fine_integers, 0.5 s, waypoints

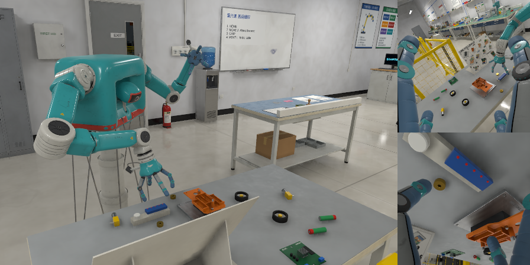R 364 -321 958, 34 -4 -94, 71 66 23, 99, tips 0 -57 123, 97 0 108, 0 55 124, -96 0 108. L 357 288 1395, 23 -97 -9, -90 -25 36, 126, tips 0 73 123, 73 0 123, 0 -73 123, -73 0 123. Base. Camera 703 -1253 1498, -19 93 -30, 98 21 2
36431,-32062,95754,11563,25541,1529,9894,0,-5706,12334,9679,0,10806,0,5528,12363,-9640,0,10842,35724,28806,139529,15700,-8260,10715,12610,0,7273,12312,7281,0,12307,0,-7282,12307,-7281,0,12308,0,0,0

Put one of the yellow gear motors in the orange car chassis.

25352,-37214,94837,13328,27214,479,6333,0,-4240,12309,9681,0,10864,0,3318,12321,-9625,0,10844,35740,28805,139592,15705,-8260,10725,12610,0,7274,12311,7282,0,12307,0,-7282,12307,-7282,0,12307,-35,3,-7
